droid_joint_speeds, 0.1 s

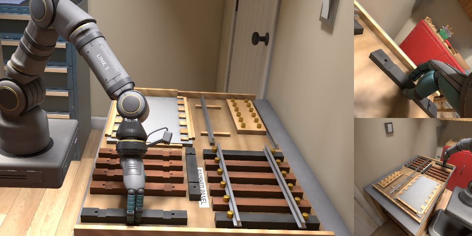R joints 19 21 -20 109 -40 35 84, 383 -334 43, 0 0 -100, 1 -100 0, 31, tips 12 17 104, 18 61 105, 3 61 105. Torso joints 463. Base. Camera 406 -1036 578, 6 91 -41, 100 -4 6

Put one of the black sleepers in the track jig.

[-0.03, 0.00, -0.01, 0.03, -0.02, 0.00, 0.05, 0.61, 0.000, 0.000, 0.000, 0.000, 0.000, 0.000, 0.000, 0.000, 0.000, 0.000, 0.000, 0.000, 0.00]
